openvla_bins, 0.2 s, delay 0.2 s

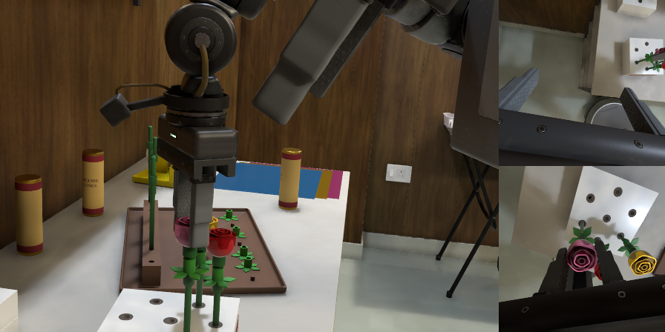R -65 70 709, -6 97 24, -46 -24 86, 35. L 32 -49 384, -53 78 33, 26 -22 94, 110. Base. Camera 451, 6 -97 -24

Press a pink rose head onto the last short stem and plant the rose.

128 132 129 128 128 127 1 128 128 128 128 128 128 255 128 128 128
